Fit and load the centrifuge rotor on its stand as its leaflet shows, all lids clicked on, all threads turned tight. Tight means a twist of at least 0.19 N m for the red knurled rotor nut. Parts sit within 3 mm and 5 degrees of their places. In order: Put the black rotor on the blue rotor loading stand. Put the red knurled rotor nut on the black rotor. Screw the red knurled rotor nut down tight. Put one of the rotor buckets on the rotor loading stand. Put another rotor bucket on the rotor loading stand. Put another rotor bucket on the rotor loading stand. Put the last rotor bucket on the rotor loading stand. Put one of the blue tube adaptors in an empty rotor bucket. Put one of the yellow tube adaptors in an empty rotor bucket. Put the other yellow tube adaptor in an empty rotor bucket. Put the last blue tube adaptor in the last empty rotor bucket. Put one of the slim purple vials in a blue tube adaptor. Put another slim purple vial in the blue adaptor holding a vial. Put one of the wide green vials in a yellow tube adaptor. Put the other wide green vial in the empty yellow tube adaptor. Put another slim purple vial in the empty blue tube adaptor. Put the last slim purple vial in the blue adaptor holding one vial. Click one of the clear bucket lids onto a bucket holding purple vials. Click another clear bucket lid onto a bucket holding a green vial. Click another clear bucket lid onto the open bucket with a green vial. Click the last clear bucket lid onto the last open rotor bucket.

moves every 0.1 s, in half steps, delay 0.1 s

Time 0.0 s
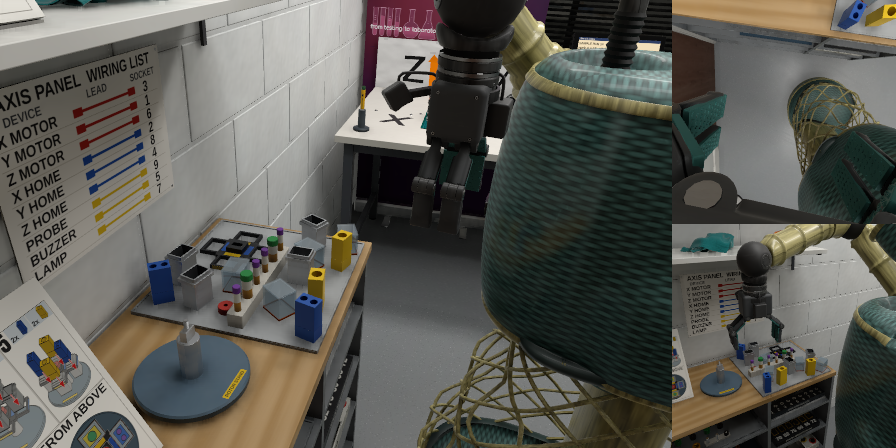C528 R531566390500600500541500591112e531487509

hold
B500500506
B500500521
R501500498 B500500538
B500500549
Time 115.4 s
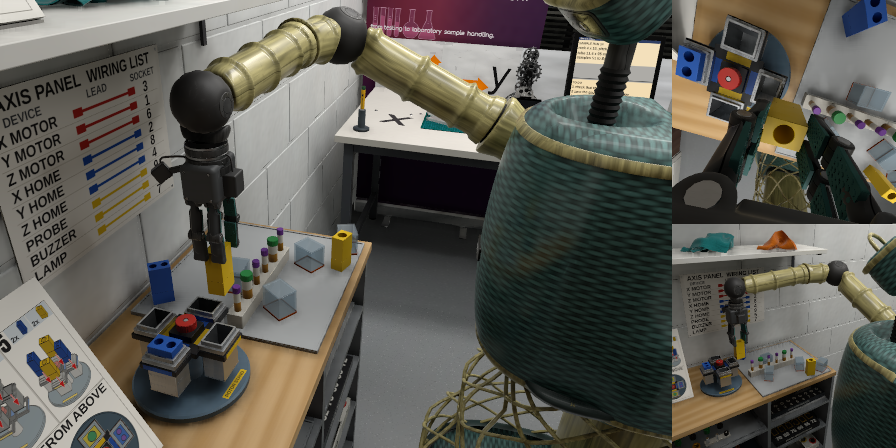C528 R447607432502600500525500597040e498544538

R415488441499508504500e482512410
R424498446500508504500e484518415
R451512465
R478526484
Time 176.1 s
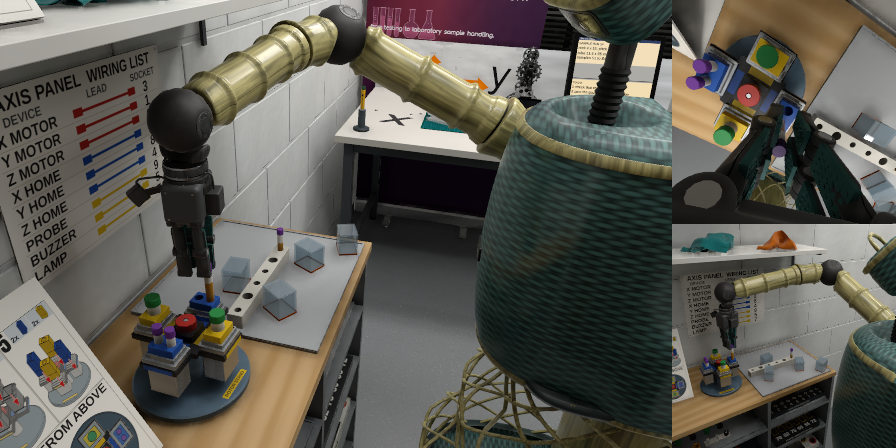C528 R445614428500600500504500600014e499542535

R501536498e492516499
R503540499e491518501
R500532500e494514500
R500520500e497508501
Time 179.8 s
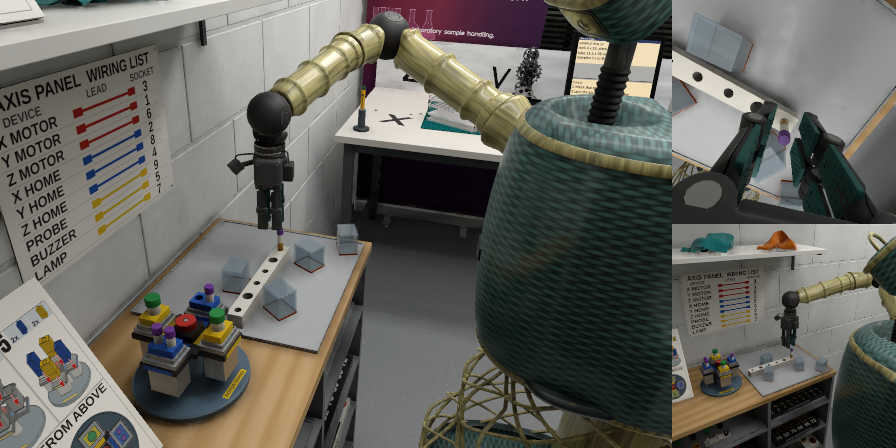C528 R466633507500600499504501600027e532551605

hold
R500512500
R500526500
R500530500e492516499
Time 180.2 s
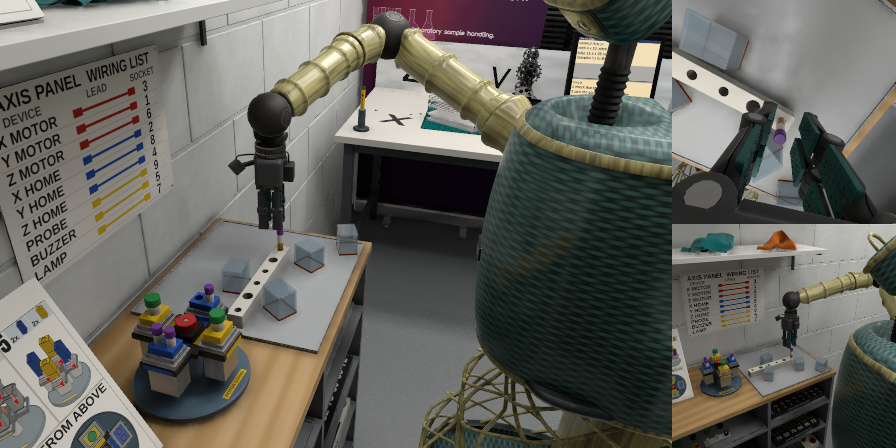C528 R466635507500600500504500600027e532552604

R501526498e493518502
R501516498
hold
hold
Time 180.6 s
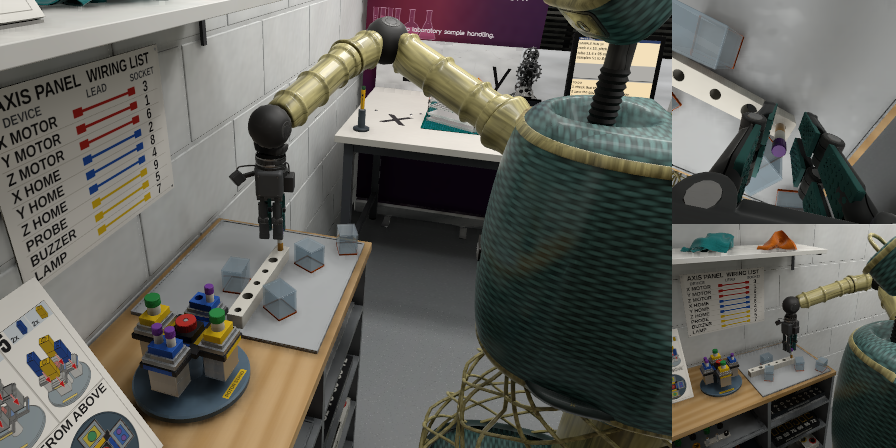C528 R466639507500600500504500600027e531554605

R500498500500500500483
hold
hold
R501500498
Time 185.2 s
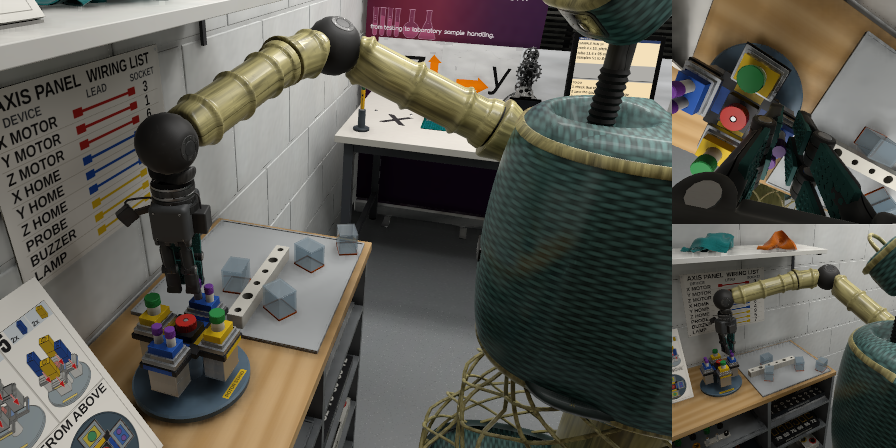C528 R439623430501600499504501600014e496547534

Re499502502
hold
hold
R501502498500500500510
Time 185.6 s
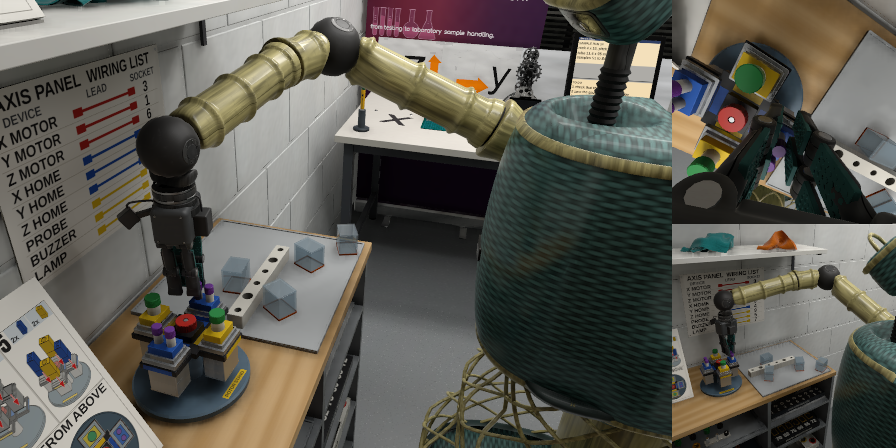C528 R440623430501600499504501600014e496547535

R501502498500500500507
hold
hold
R500498500
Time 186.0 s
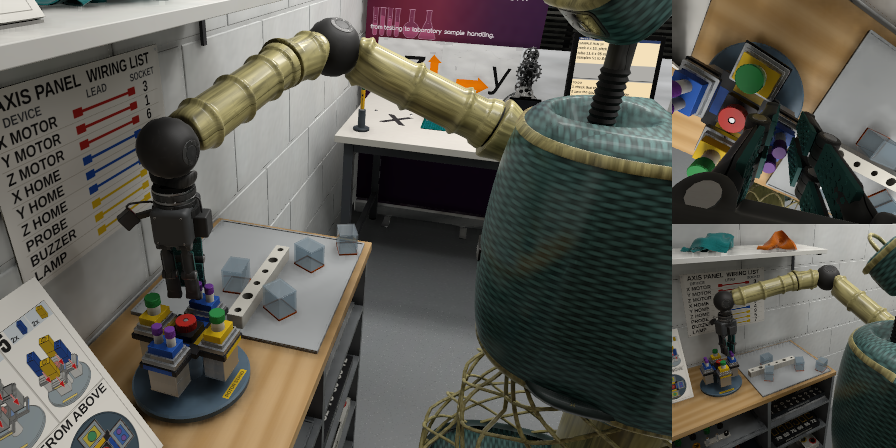C528 R440623430501600499504501600021e496547534

hold
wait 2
R500484500
R501466503
R509450512499504502500e512476513
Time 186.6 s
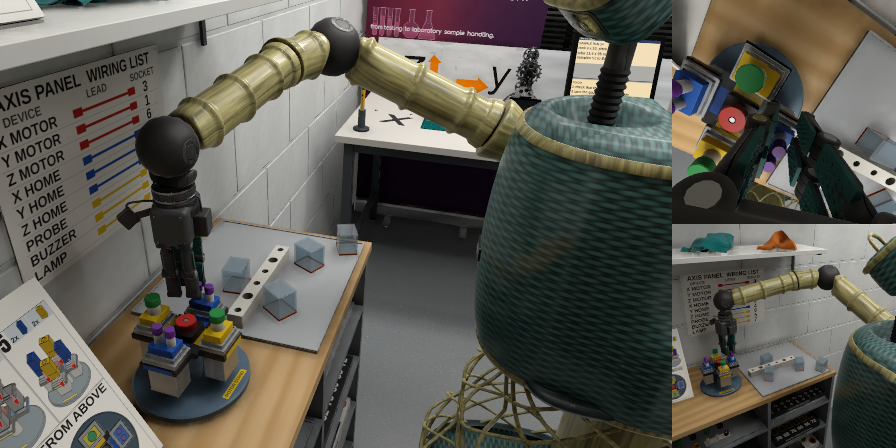C528 R439622430501600499504501600021e497546534

R518450526500508500534e519470528
R534476553500514500500e524474556
R549506576502520501500e530480581
R557522589500524500500e533484589
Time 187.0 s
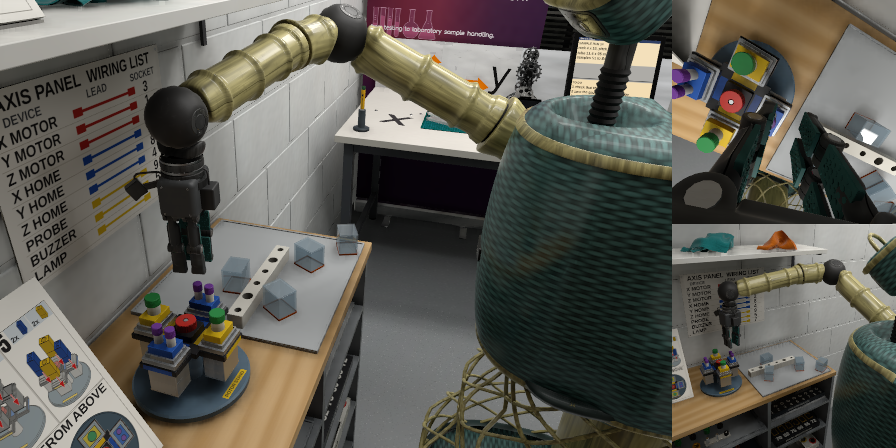C528 R443614436500600499510501600037e501540541

R557524589501524498500e537486590
R557526589501524498500e540488587
R557528587501524498500e543490586
R559526590501526498500e545492585
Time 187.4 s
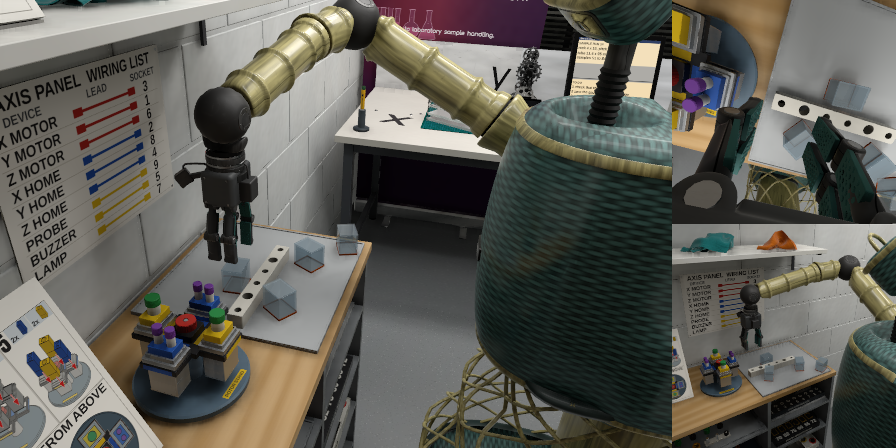C528 R457619457500600499530501596055e511537565

R557526589501526498500e549494582
R557526589501524498500e552496579
R557526587501524498500e555498578
R557526589501524498500e557500576
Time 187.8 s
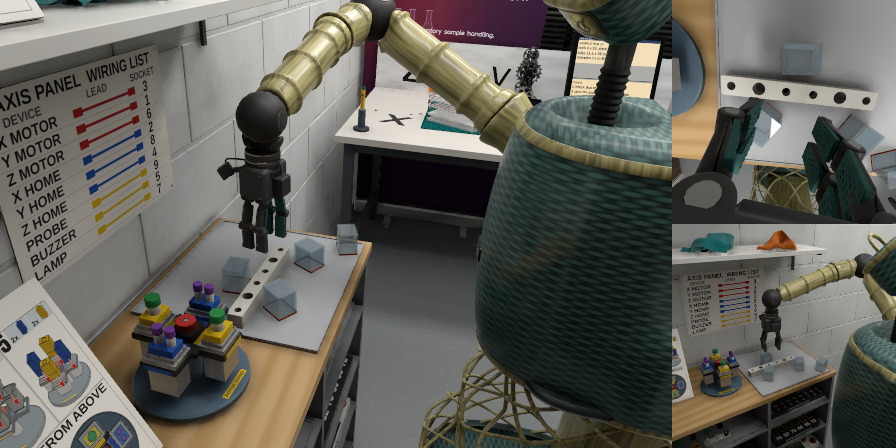C528 R470625477500600499547501588055e523536583

R557526587501524498500e560502575
R556526586501524498500e560506573
R551524581503522499500e560508569
R539518561503516499500
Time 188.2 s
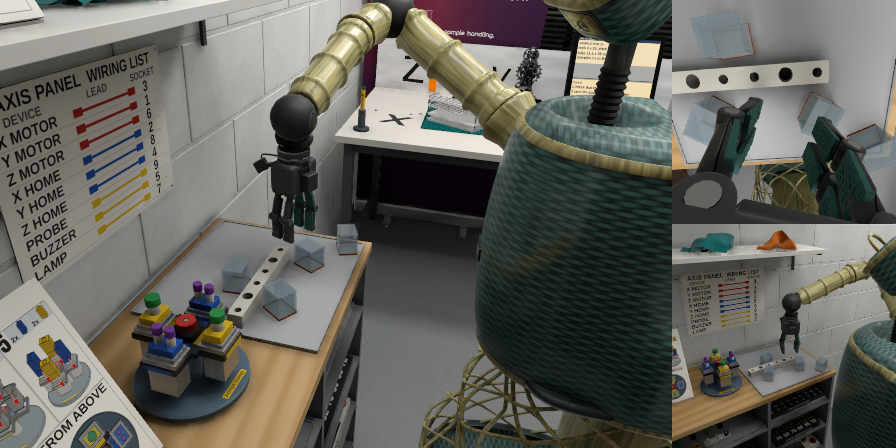C528 R482631496500600499562501578055e536537600

R527510538501510498500
R512504515
R502502505
hold
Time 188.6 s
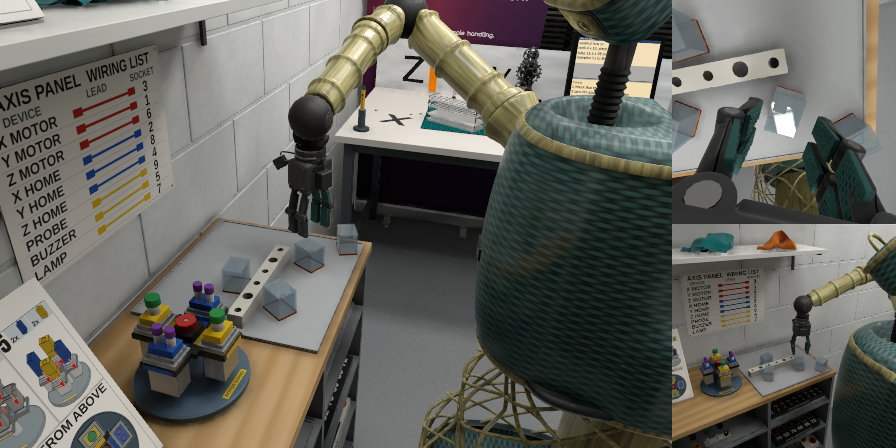C528 R487633503500600499567500574055e541537604

hold
R501510498
R501522498
R500542500e484520498
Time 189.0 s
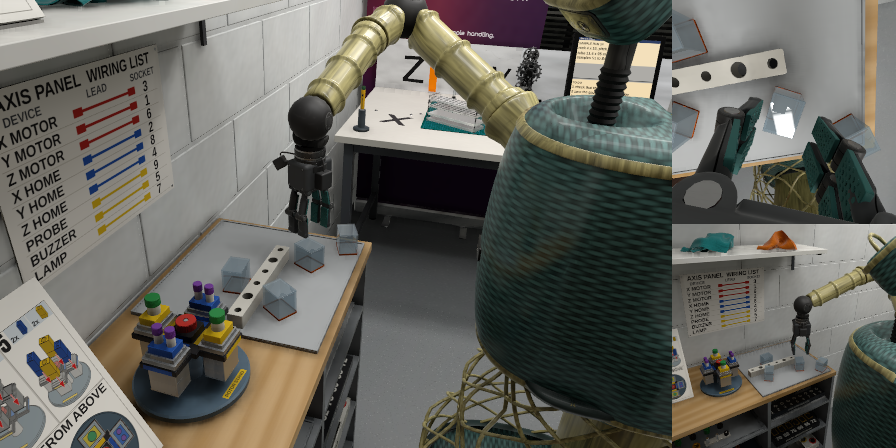C528 R487635503501600499567500574055e540538604

R500554500e479526499
R501554498e480524497
R501542498e484518498
R501530498e488514498
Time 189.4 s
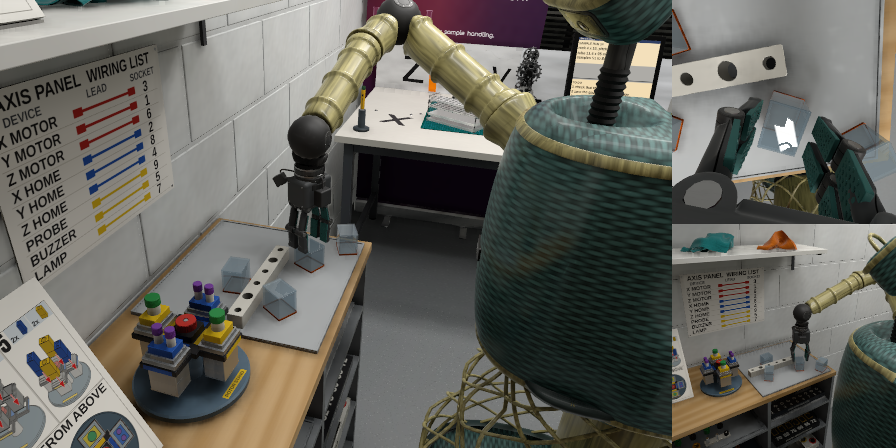C528 R487646503501600500567500574055e536543603

R500520500e494508500
Re497506501
R500502500
hold
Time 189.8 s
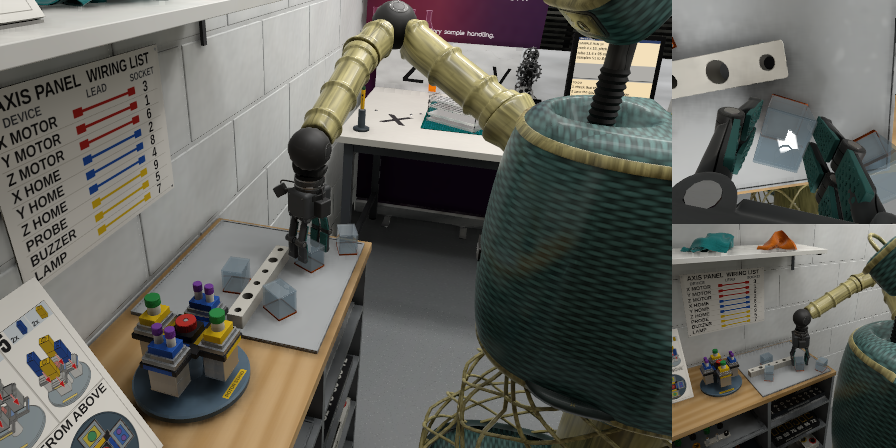C528 R487649503501600499567500574055e535544603

R501500498500502500479
hold
hold
R500500500
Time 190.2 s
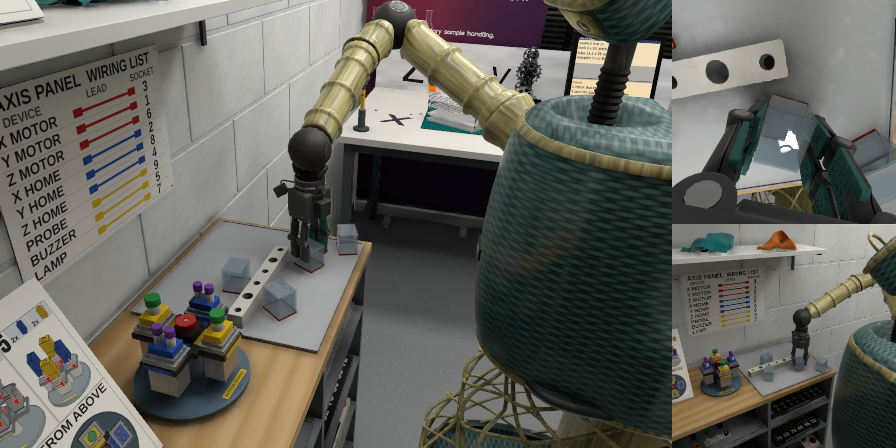C528 R487649503501600499568500574042e535544603

hold
hold
R500484500
R499466497
R495448485502498501500e505478491
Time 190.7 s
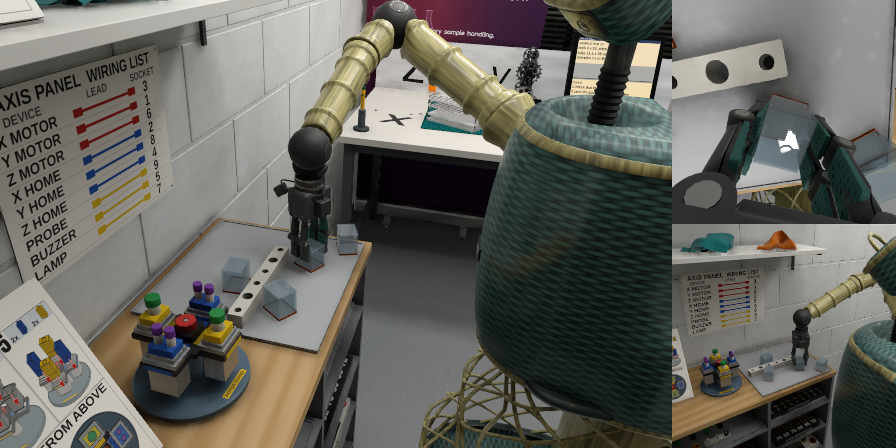C528 R487648503501600499568500574042e535543603

R486440469502496501500e495474479
R473444445500492500500e475474457
R462450424500490500500e458476440
R458456412500490500500e448478428
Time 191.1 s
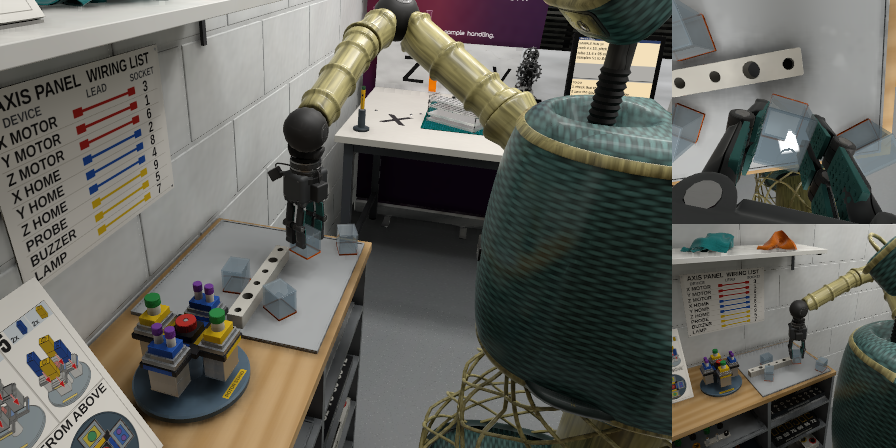C528 R483635494500600500564500576042e531537594

R457456409500490500500e448480426
R458456410499488502500e453484425
R458458410497488501500e457488427
R456460411498490499500e458490423
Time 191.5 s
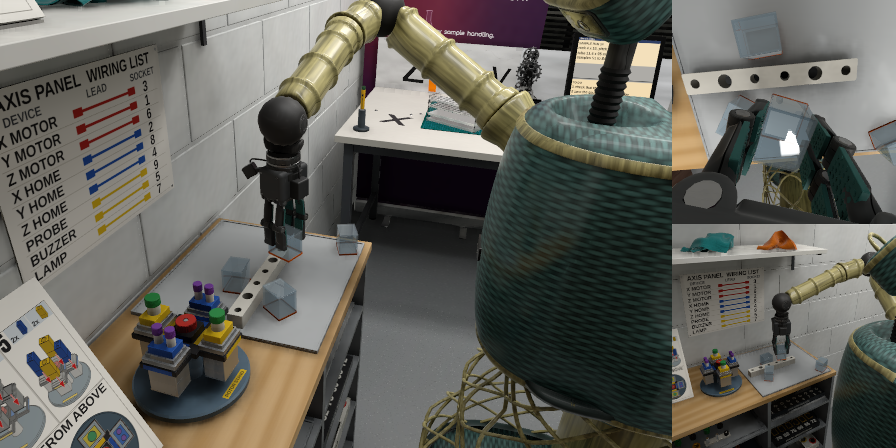C528 R473625475500600500558500582042e520533577

R457460409500490500500e459492421
R457462409499488502500e459496419
R457464409499488502500e463496416
R457466408499488502500e465500415
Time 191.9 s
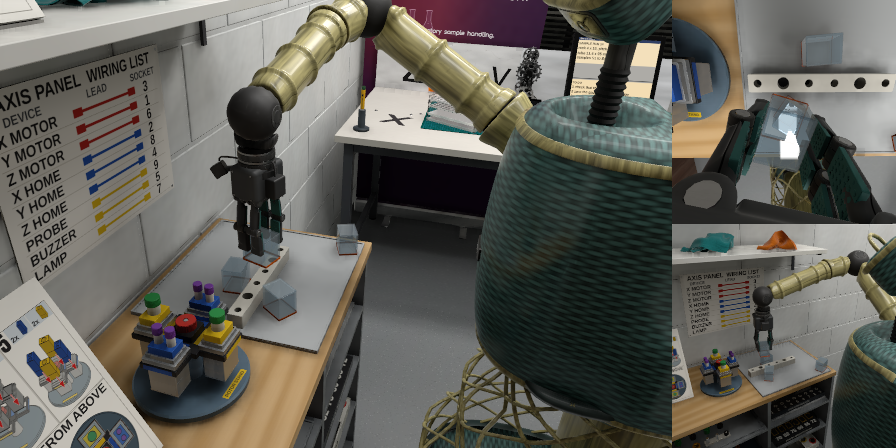C528 R464617455501600500551500586042e511532559

R455468407499488502500e466504413
R455470407499490502500e469506412
R455474407499490502500e472508409
R455476407499488502500e472512407
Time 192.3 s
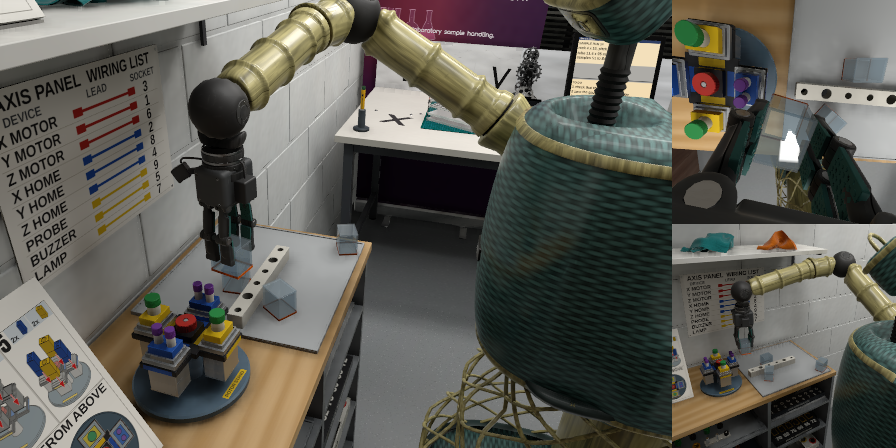C528 R455611438501600500544499590042e506533545

R454476406499488502500e476514404
R454476406499488502500e481516401
R455480407499488502500e483520400
R461494415499490502500e485524407
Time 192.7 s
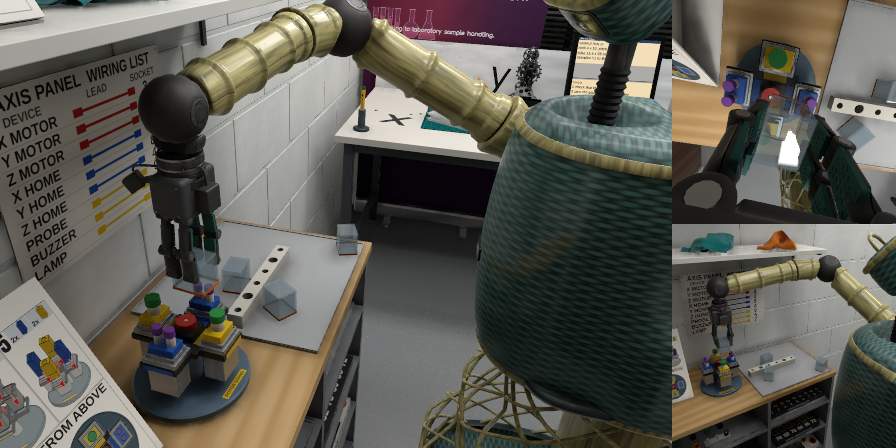C528 R445605417501600500536499593042e500536523

R467512428499492502500e488528421
R477526458
R490530486499498502500
R498520499
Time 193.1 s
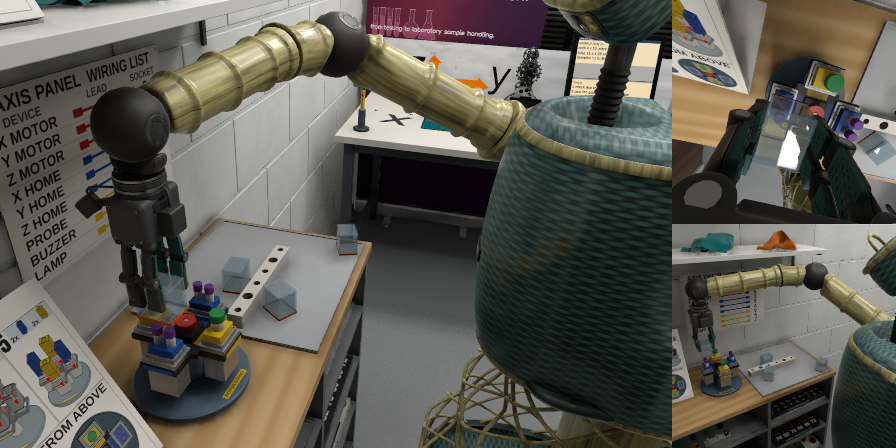C528 R438608402501600500530499595042e497542506

hold
hold
hold
R501518503497500501500
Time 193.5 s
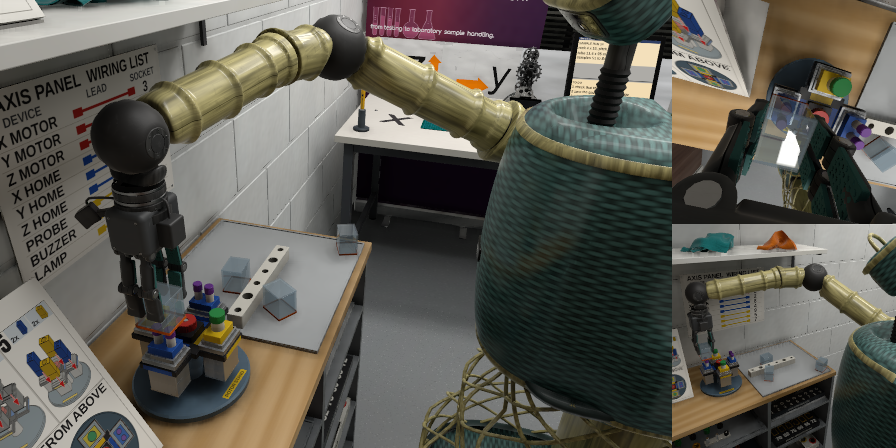C528 R438610402501600500530500595042e497542506

R504538501497500503500
R504546501496500505500e491516520
R504540501495500507500
R505530504496500505500
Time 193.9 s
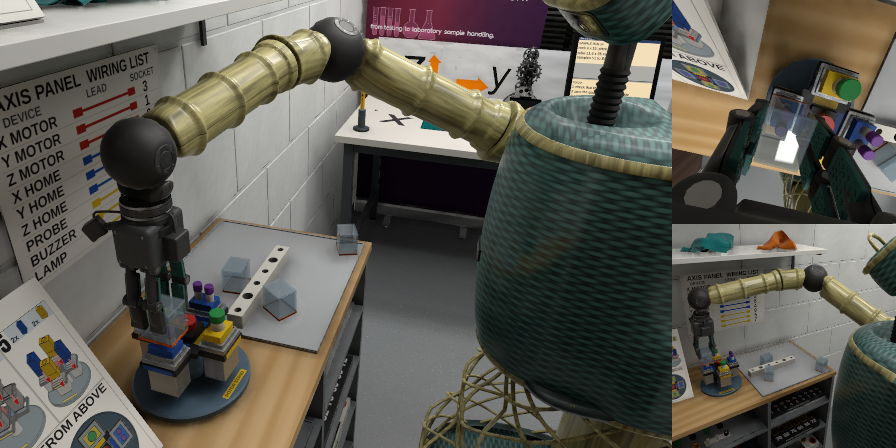C528 R438616402498600498530502595042e496544508

R505520504497500503500
R504512501497500503500
R502510501
R498506499
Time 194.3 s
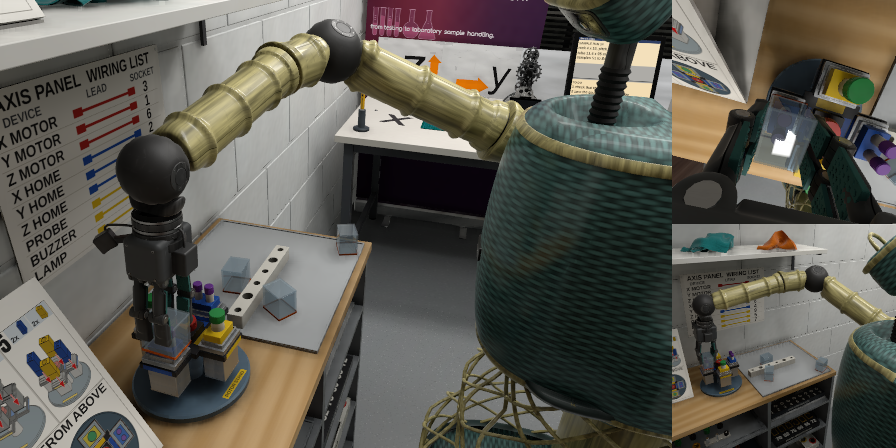C528 R439622402495600495530506595042e496545512

R495502496
R493500495
R493502495
R494504498
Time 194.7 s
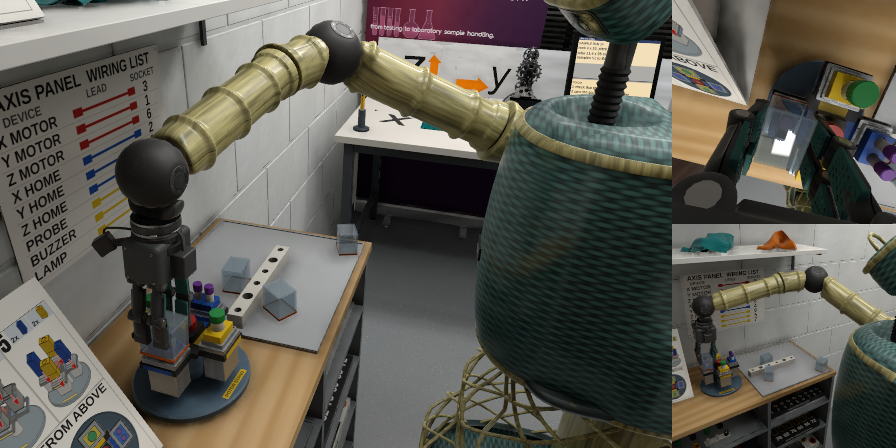C528 R438622402495600495530506595042e495546510

R496506499501500498500
R496508499501500496500
R499506497504500495500
R501502498504500495500e497512490
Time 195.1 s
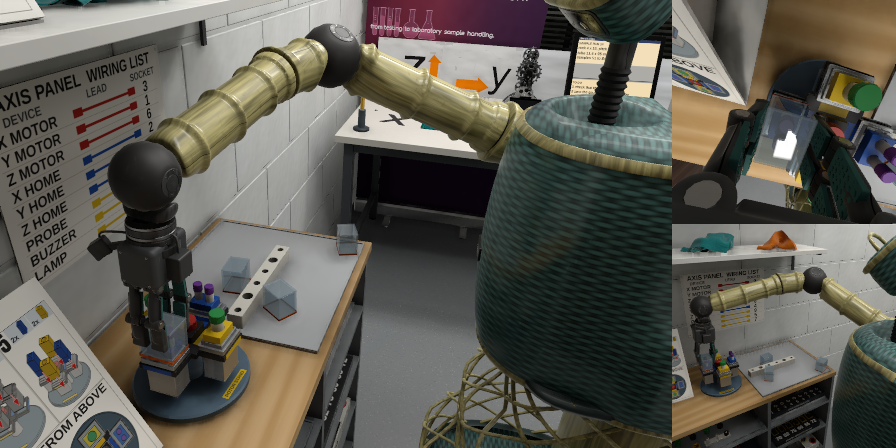C528 R438623402499600497530503595042e495547508

R503502499503500497500
R502502501
R502502501501500498500
hold
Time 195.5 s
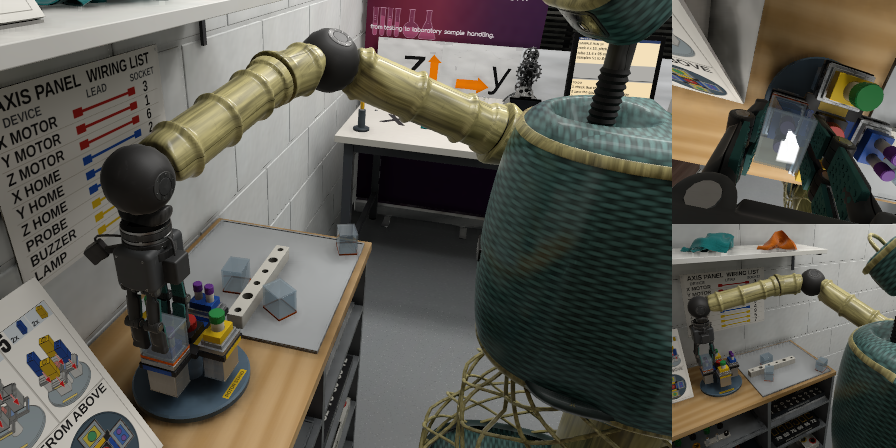C528 R438623402500600499530501595042e495548507

hold
R500508500
R500516500
R500522500
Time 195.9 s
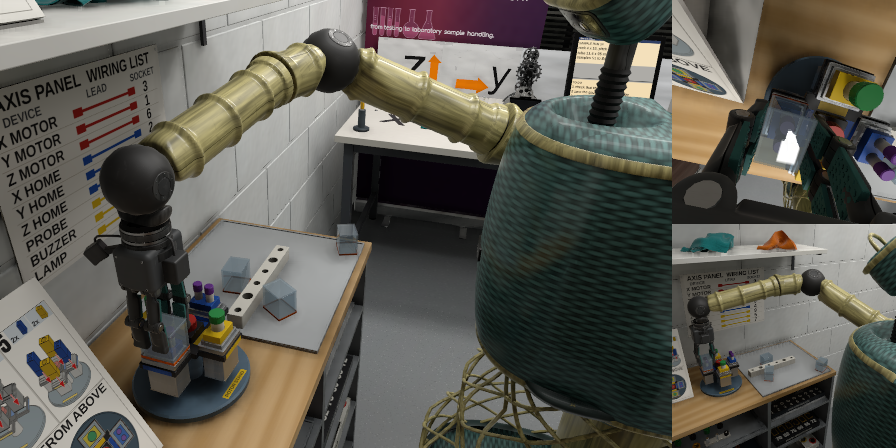C528 R438624402501600499530501595042e494549507

R500526500
hold
hold
R500512500
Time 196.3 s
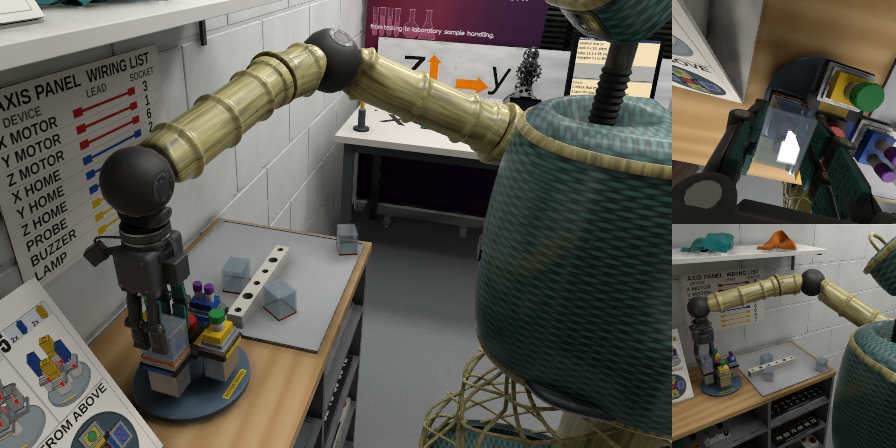C528 R438624402501600500530500595042e494549506

R500502500500500500510
R502498501500500500507
hold
hold
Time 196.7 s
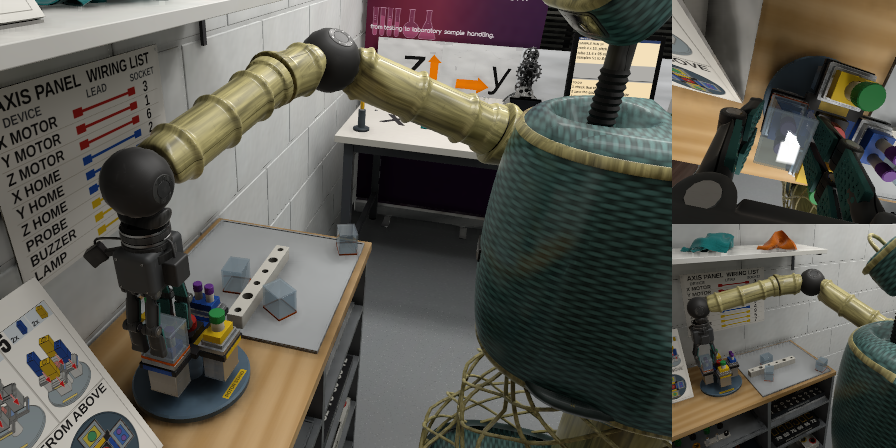C528 R438624402501600500530500595049e495548506

hold
R498500499
hold
hold
hold
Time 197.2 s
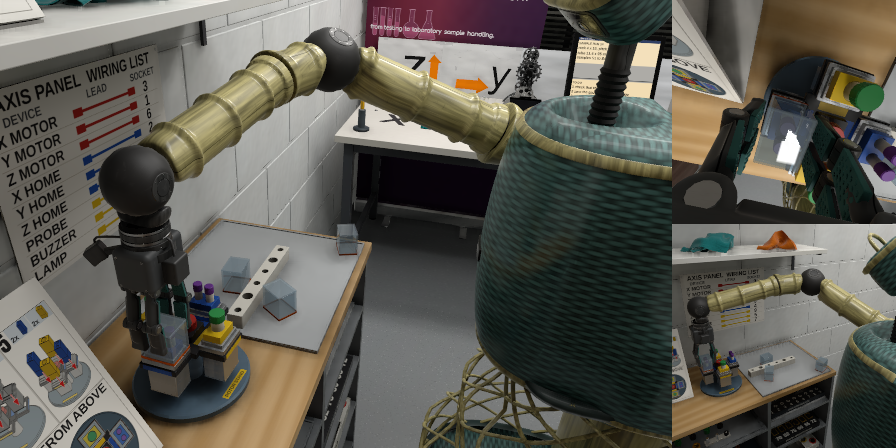C528 R438624402501600500530500595049e495548506

R500484500e500500504
R500466500e503492503
R502448501e508480501
R502440505e511476506
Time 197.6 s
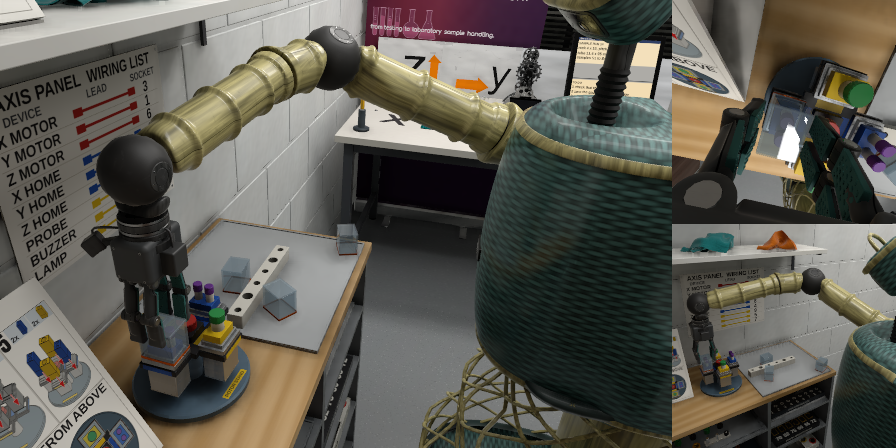C528 R438619402501600500530500595049e495547507

R507456539500498500500
R512478577500496500518
R514498601500496500500e508484599
R516512606501496498500e508496605
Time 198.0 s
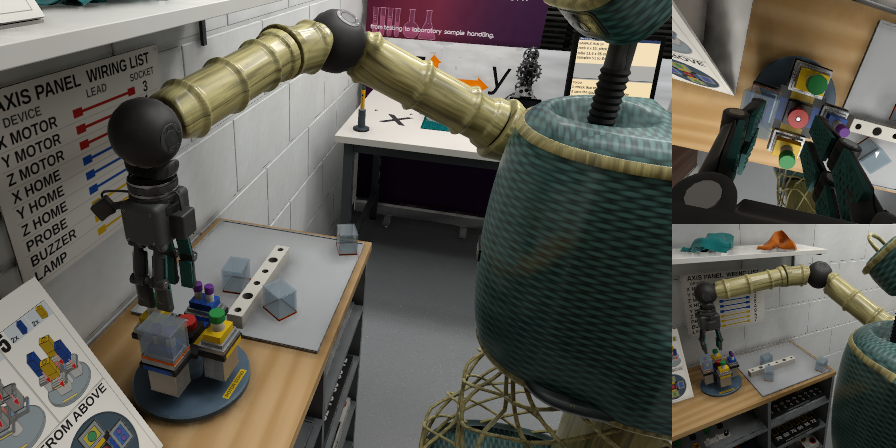C528 R440611416500600499528501596061e498540521

R515522604501494498500e511500604
R515524604e514502601
R517528604501496498500e517504598
R515530604501494498500e519508594
